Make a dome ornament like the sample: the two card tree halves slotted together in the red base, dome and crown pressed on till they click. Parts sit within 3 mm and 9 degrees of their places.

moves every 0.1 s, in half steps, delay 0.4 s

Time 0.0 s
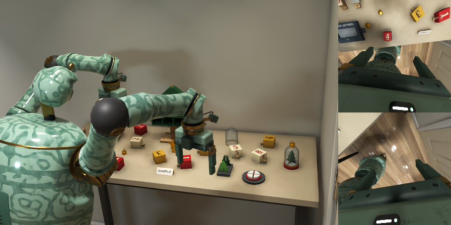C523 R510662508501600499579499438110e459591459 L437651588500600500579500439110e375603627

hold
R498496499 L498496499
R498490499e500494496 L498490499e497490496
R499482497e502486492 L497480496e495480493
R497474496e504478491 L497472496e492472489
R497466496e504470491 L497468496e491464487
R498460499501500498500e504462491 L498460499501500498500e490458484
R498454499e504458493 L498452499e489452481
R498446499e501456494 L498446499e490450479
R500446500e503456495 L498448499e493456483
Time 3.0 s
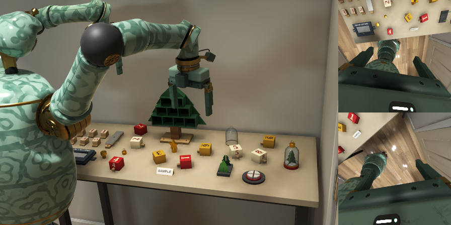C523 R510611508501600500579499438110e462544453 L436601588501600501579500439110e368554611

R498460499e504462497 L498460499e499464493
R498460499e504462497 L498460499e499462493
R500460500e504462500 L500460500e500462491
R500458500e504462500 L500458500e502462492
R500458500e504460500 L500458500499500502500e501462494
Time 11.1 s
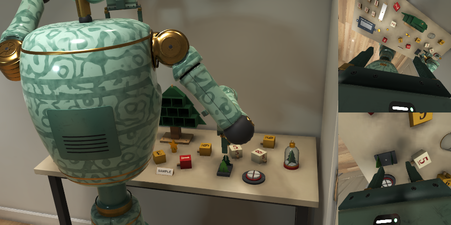C523 R542689581500600500530500595059e543631509 L453572623500600500600500495110e385525597

R500536500
R501532502
R498524501
R498516501e488510500
R500508500
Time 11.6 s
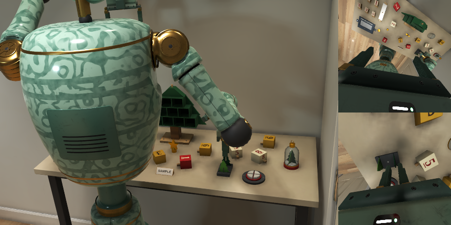C523 R542695579499600500531500595019e541632507 L453572623500600500600500495110e385525597

hold
hold
R499498498500500500481
hold
hold
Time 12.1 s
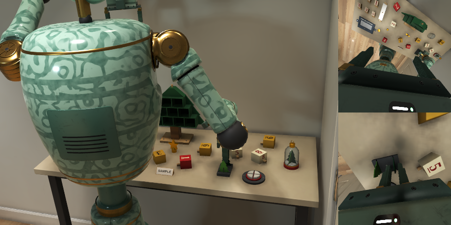C523 R542701579499600500531500595019e538634508 L453572623500600500600500495110e385526597

hold
R500498500
R500484500
R502468499
R501448497
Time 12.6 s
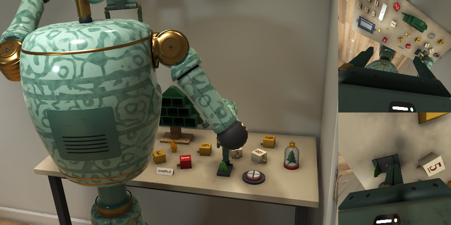C523 R542701579499600500531500595001e538634508 L453572623500600500600500495110e385526597

R503434494e522480490
R525434475e526470472
R548446451e526460452
R567470434e515460440
R576492427e500466436
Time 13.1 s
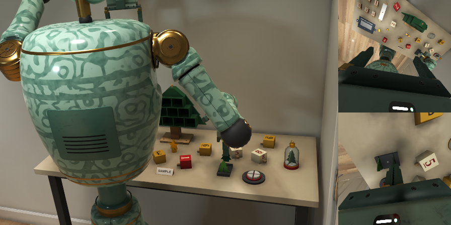C523 R542692579500600500531500595001e541632507 L453572623500600500600500495110e385526597

R572510431e487480448
R560524442
R539540463
R521548480
R509540491
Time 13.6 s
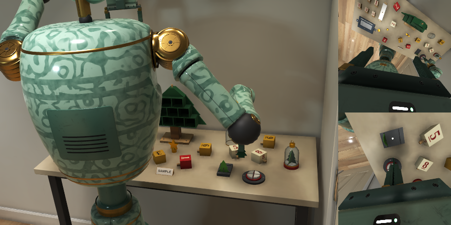C523 R557683564499600500531500595001e545623495 L453572623500600500600500495110e385526597

R502526499
R500512500
hold
hold
R500500500
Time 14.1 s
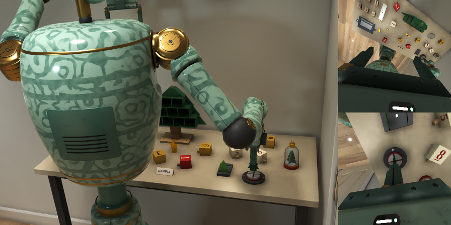C523 R564693557499600500531500595001e541624491 L453572623500600500600500495110e385526597

hold
R501504502
R501508502
R501510502
R501510502
R500508500
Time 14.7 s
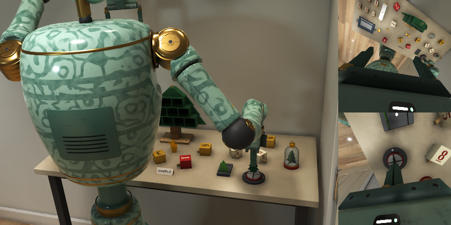C523 R564695557499600500531500595001e540625491 L453572623500600500600500495110e385526597

R500508500
R500510500
R500510500
R500506500
R500500500
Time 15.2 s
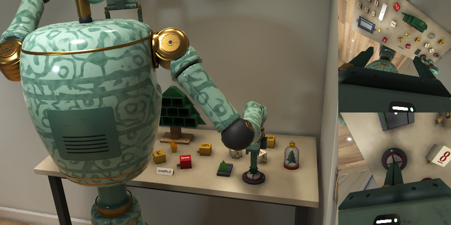C523 R565697557499600500531500595001e540626492 L453572623500600500600500495110e385526597

hold
hold
R499500498
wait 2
R500500500500500500517
hold
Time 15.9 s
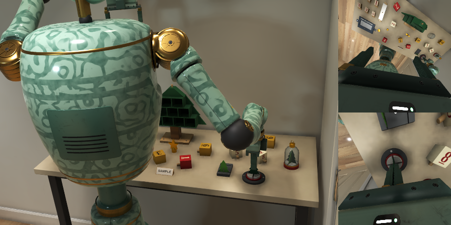C523 R565699558499600500531500595001e540626493 L453572623500600500600500495110e385526597

hold
R499498498
hold
R499486498
R498470501
R487458505
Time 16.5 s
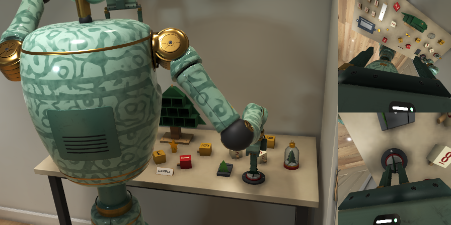C523 R565699558499600500531500595018e539626493 L453572623500600500600500495110e385526597

R467452511500500500503
R440466519e497502499
R418486529500500500503e487518509
R411498533e483524518
R412500532e482526521
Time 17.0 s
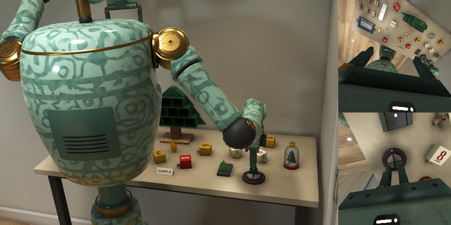C523 R564693558500600500531500595018e541624491 L453572623500600500600500495110e385526597

R426500527500500500500e482524521
R443500520e484520518
R462504514
R479508507
R490508503
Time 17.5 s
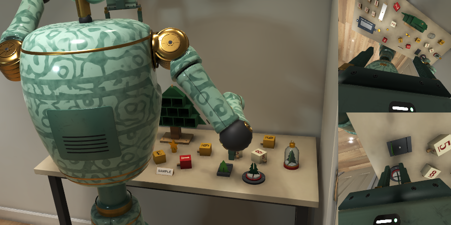C523 R544689565500600500531500595024e538628494 L453572624500600500600500495110e385526597

hold
hold
hold
R499512498
R499528498500500500496
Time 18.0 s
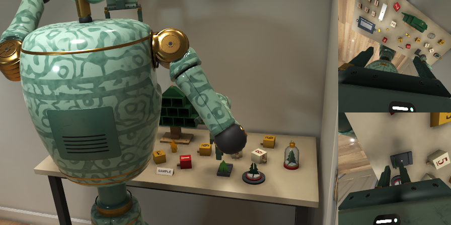C523 R534690569500600500531500595024e535631497 L453572623500600500600500495110e385526597

R502538499
R502540499
R500536500
R499530498
R499522498
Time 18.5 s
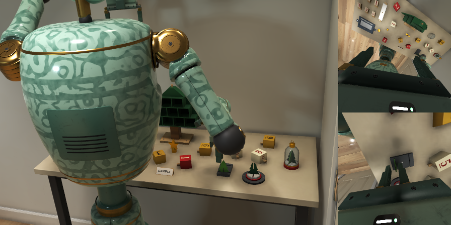C523 R534694569500600500531500595020e534632497 L453572623500600500600500495110e385526597

R500514500501500502480
R500506500
hold
hold
R500498500
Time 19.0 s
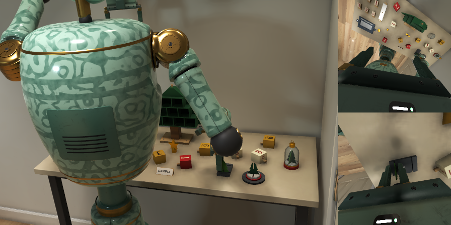C523 R534703568500600500531500595020e532634498 L453572623500600500600500495110e385526597

R500486500500502500500e495502496
R500470500500504500500e497500495
R499452498500510500500
R504440498500518500500
R511434496500526500500
R521432493500536500500e508492493
